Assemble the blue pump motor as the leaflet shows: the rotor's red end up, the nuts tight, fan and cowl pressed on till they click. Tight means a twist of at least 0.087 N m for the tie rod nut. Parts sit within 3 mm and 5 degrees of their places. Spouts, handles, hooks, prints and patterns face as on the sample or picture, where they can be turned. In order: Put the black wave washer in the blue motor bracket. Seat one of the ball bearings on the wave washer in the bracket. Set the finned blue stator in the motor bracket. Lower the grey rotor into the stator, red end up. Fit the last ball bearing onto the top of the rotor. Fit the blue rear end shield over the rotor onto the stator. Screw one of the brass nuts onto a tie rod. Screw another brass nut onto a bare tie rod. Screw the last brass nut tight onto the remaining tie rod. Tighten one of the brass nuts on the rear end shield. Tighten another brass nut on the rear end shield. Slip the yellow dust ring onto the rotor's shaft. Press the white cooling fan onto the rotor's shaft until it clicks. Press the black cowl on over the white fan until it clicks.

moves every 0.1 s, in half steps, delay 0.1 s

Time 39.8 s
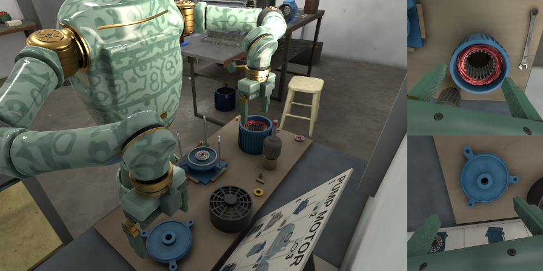C536 R474610325500600500556500583110e403563336 L533607420501600499576500564084e553552490

L502510503
hold
hold
L500498500502498499526
hold
L498500501500500500500
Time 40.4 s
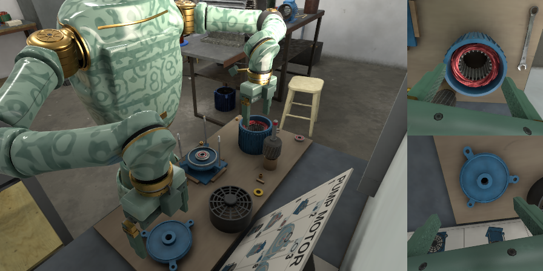C536 R474610325500600500556500583110e403563336 L534609421501600500576499565084e553554491

L498500501
hold
L500508500
L498520501
L498536501
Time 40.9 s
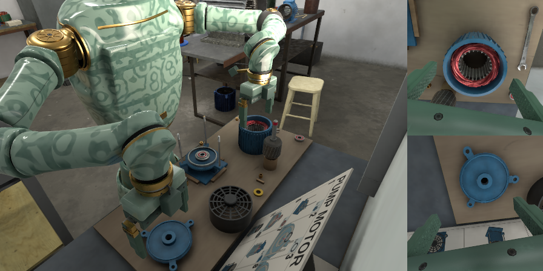C536 R474610325500600500556500583110e403563336 L534610421501600500576499565110e553554491

L498546501e496538501
L500540500
L500526500
L498512501
hold
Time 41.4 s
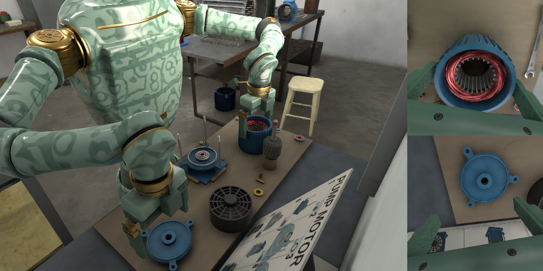C536 R474610325500600500556500583110e403563336 L534619421501600500576499565110e552561491

hold
hold
L500498500499502498486
hold
L500498500500500500500
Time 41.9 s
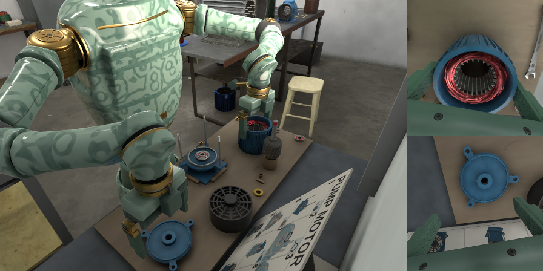C536 R474610325500600500556500583110e403563336 L534620421501600499576499564106e552562491

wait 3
L500488500
L500476500
L500450500
L497424500
L493390498
L491376495
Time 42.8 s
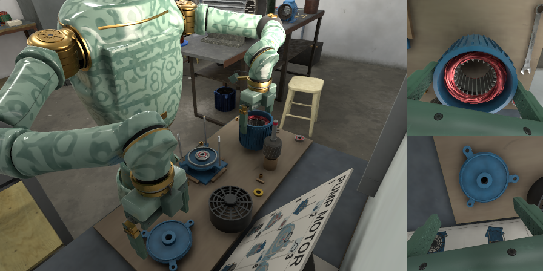C536 R474610325500600500556500583110e403563336 L534613421501600500576499565106e553557491

L478378484
L460392475497498500500
L438406462497496500500e481442449
L422422455499496498500e472448435
L411438448499496498500e465448429
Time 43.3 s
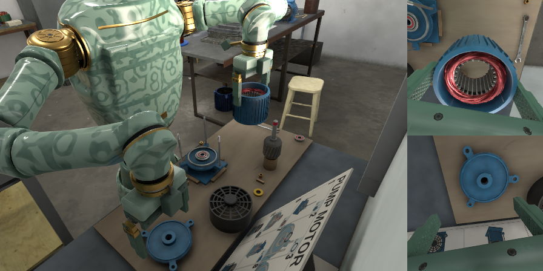C536 R474610325500600500556500583110e403563336 L526586416501600500575499566106e551538484

L408446447497494500500e459448431
L408450447e451452427
L411454450500496500500e446454431
L420472456500496500500e448470437
L432492462497496500500e458488449
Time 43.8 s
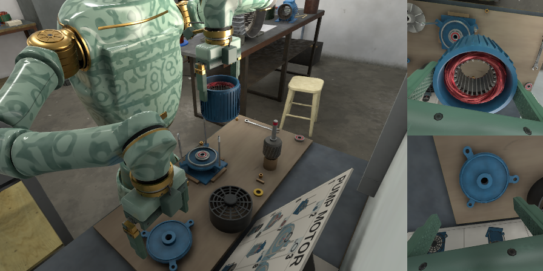C536 R474610325500600500556500583110e403563336 L503575402501600500572499569106e539526464

L449524474e475516461
L468552485500498500500e488534471
L485578494e500554480
L496588498e505562486
L500580503e506556495
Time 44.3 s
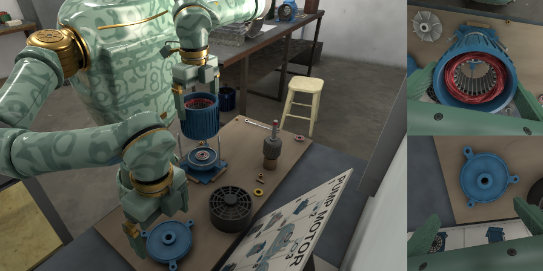C536 R474610325500600500556500583110e403563336 L491587395502600499571499571106e533533454

L501564504e503544498
L499540506e502528499
L498520504e502516499
L500502503e500504500
Le500496500
